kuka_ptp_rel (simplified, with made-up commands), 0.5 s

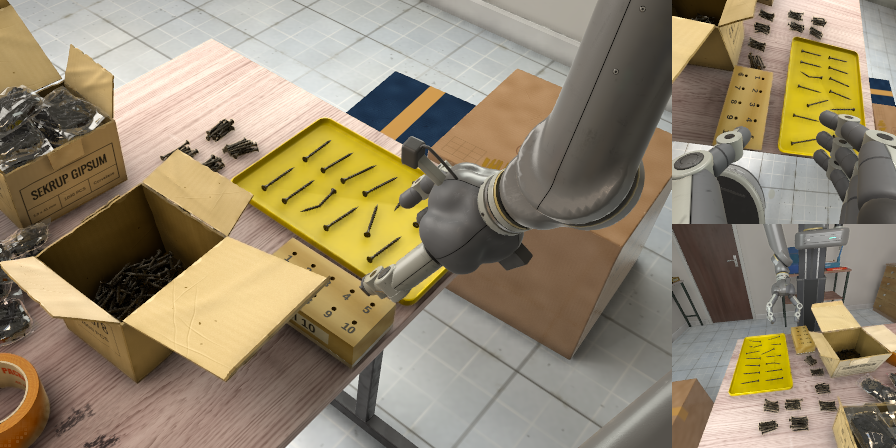R joints 40 58 10 132 143 45 -135, 505 -141 856, 58 7 -81, 29 -95 13, 89, tips 0 -57 176, 30 55 178, 0 55 178, -30 55 178. Torso joints 912. Camera 107 292 1487, 54 -44 -72, -61 -79 4

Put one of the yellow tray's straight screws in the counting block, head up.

PTP_REL {A1 0.18, A2 -0.42, A3 0.04, A4 -0.39, A5 -0.06, A6 -1.41, A7 0.67}
GRIP(89.9)
SET_thumb({thumb_x 0.0, thumb_y -3.0, thumb_z 0.7})
SET_index({index_x 0.0, index_y 6.1, index_z 0.4})
SET_middle({middle_x 0.0, middle_y 2.7, middle_z 0.5})
SET_ring({ring_x 0.0, ring_y 6.3, ring_z 0.0})
